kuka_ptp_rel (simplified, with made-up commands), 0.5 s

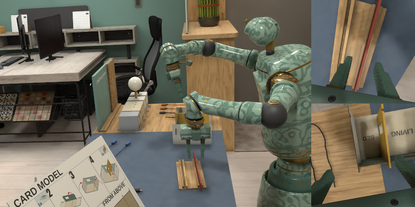R joints 122 18 -97 73 -107 126 9, 549 -92 193, -25 1 -97, -4 100 2, 110. L joints 106 78 -89 110 126 -110 -16, 474 412 85, 1 -1 -100, -99 -12 -1, 40. Torso joints 190. Base. Camera 439 1790 740, 12 -94 -30, -99 -11 -6

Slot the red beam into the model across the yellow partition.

R: PTP_REL {A1 0.03, A2 0.09, A3 0.05, A4 0.21, A5 0.02, A6 0.00, A7 0.14}
R: GRIP(110.0)
L: PTP_REL {A1 -1.29, A2 0.39, A3 -0.09, A4 -0.39, A5 -1.42, A6 1.98, A7 -2.11}
